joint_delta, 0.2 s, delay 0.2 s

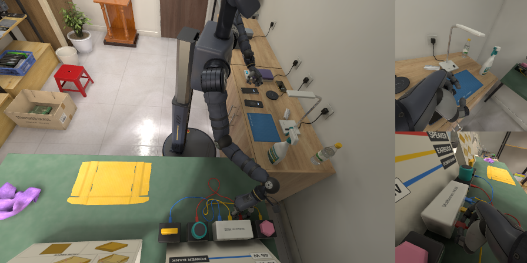R joints 22 15 38 79 -48 -102 121, 358 -648 34, 12 -44 -89, -96 -28 0, 4, tips 17 33 106, 18 60 108, 6 45 63, -11 44 56, -22 42 51. L joints 59 94 -100 139 -139 4 -100, 326 181 160, -9 -76 -64, -99 11 0, 13, tips 18 -27 106, 17 -67 108, 6 -44 74, -10 -40 66, -21 -39 60. Torso joints 776. Base. Camera 86 -864 917, -3 59 -81, 96 23 13

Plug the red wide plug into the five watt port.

R501502501497501503499496t503515492i503484490m500500500r500500500l500500500 L509498492501490504511499t500500500i500500500m500500500r500500499l500500499 B500500500
